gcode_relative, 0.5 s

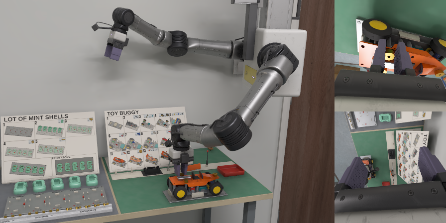R 703 20 1334, 29 11 -95, 34 -94 0, 94. L 404 183 869, 0 0 -100, -94 -34 0, 19. Base. Camera 516 1584 1496, -4 -97 -25, -100 3 2

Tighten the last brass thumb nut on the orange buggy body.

T2 G91 G1 X-5.6 Y-0.6 Z0.0 A0.0 B0.0 C-26.4 S9.0
